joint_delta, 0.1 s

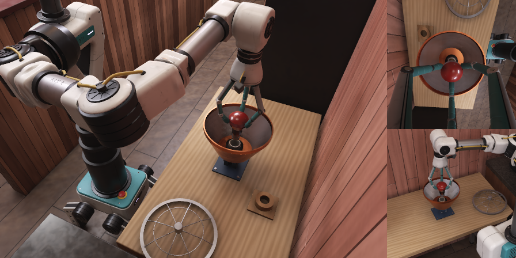R joints 107 23 -86 100 102 -97 -72, 575 1 215, 0 0 -100, -87 50 0, 52, tips 0 -32 198, 29 17 199, -27 17 199. Torso joints 295. Camera 665 -624 793, -25 66 -71, 94 35 0

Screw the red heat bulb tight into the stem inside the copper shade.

R490501496506490507490486t500515496i480487494m520488494
